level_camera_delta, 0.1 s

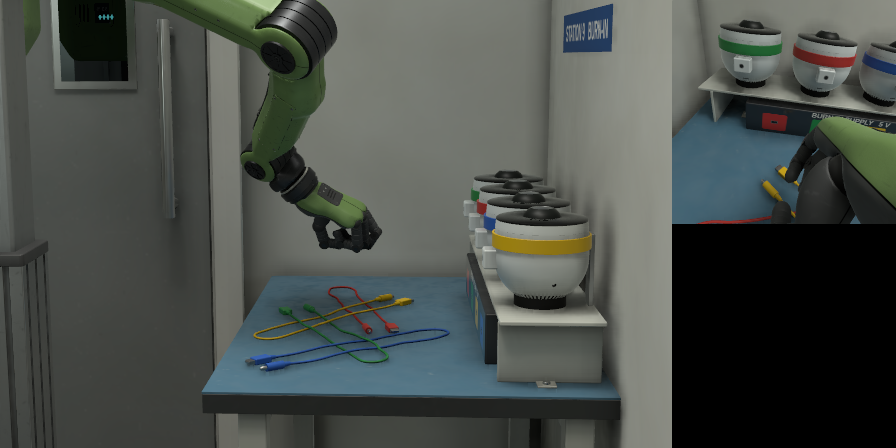R 21 319 1728, 13 90 41, 96 -1 -28, 12, tips 17 28 106, 17 66 108, 6 43 74, -10 40 66. Base. Camera 406, 0 16 99, 100 1 0

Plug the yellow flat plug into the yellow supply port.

R539523484506526497501t501500501i500500500m499500500r500500500
